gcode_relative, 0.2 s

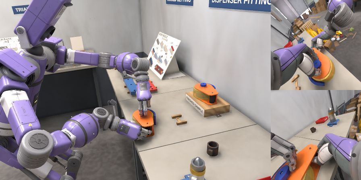R 589 -145 824, 66 52 -55, 62 -78 0, 8, tips 15 30 124, 15 61 125, 7 45 62, -10 43 56. L 572 -55 874, 0 1 -100, -11 99 1, 33, tips 16 -23 124, 25 -71 126, 6 -70 126, -10 -43 56. Camera 606 -928 1390, -6 91 -42, 100 3 -8

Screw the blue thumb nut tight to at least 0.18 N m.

T1 G91 G1 X0.0 Y0.0 Z0.0 A0.0 B0.0 C0.0 S0.0
T2 G91 G1 X0.2 Y-0.8 Z-1.0 A0.2 B-0.1 C20.6 S33.8
T2 M100 (index) -1.0 0.1 0.0
T2 M100 (ring) 0.0 -1.0 1.0
